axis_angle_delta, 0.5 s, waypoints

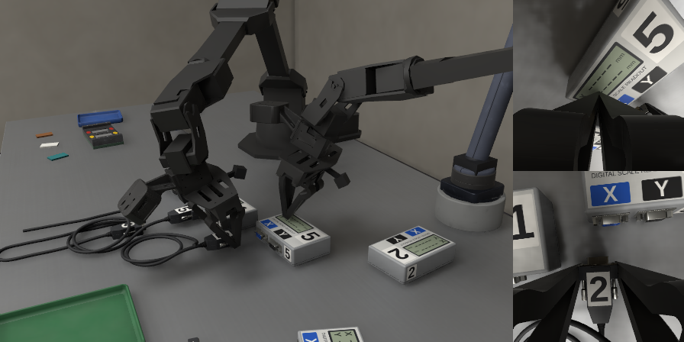R 372 -107 20, -31 0 -95, -1 100 0, 30. L 279 -95 44, 31 -27 -91, 82 56 11, 0. Camera 620 484 376, -42 -83 -37, -89 46 -3

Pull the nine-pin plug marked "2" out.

right position: -1.4 0.1 3.9; rotation: -0.05 0.06 -1.00 6.0; gripper: 2.6
left position: -1.6 2.8 1.9; rotation: -0.34 0.65 0.67 4.3
